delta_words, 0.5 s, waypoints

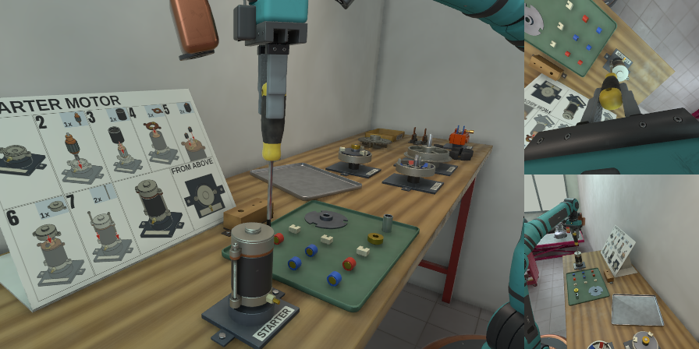R 12 51 461, 0 100 0, 24 0 -97, 30. Camera 339, 1 29 96, 100 -3 0

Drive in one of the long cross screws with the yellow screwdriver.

R right 1 down 1 away 2 cw 73 close 7
